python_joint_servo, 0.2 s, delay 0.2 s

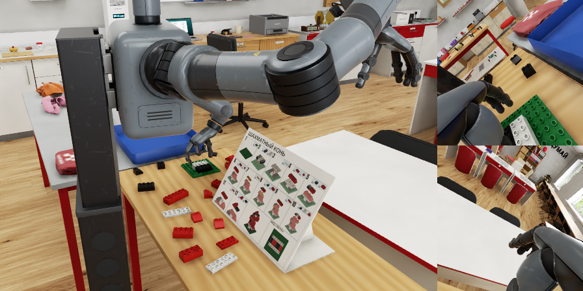R joints 61 85 -34 105 -100 80 -144, 553 -242 534, 1 0 -100, 100 0 1, 96, tips 17 -13 122, 29 106 123, 6 107 125, -18 107 121. L joints 0 66 -33 96 78 -96 -153, 286 448 57, -1 -2 -100, 98 19 -1, 82, tips 17 2 123, 28 -96 125, 6 -96 124, -13 -41 61. Torso joints 768. Base. Camera -75 -978 760, 27 87 -40, 96 -30 0
right.servo_j([1.061, 1.484, -0.585, 1.837, -1.745, 1.405, -2.520])
right.gripper.move(0.096)
right.move_thumb(0.017, -0.013, 0.122)
right.move_index(0.029, 0.106, 0.123)
right.move_middle(0.006, 0.107, 0.125)
right.move_ring(-0.018, 0.107, 0.121)
left.servo_j([-0.004, 1.144, -0.574, 1.674, 1.366, -1.668, -2.666])
left.gripper.move(0.082)
left.move_thumb(0.017, 0.002, 0.123)
left.move_index(0.028, -0.096, 0.125)
left.move_middle(0.006, -0.096, 0.124)
left.move_ring(-0.013, -0.041, 0.061)
torso.move(0.768)
base.move(0.000, 0.000, 0.000)

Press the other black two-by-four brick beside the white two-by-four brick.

right.servo_j([1.061, 1.484, -0.585, 1.838, -1.746, 1.404, -2.519])
left.servo_j([-0.240, 1.310, -0.506, 1.994, 1.369, -1.588, -2.587])
left.gripper.move(0.088)
left.move_thumb(0.017, 0.005, 0.123)
left.move_index(0.028, -0.099, 0.125)
left.move_middle(0.006, -0.098, 0.124)
left.move_ring(-0.013, -0.041, 0.066)
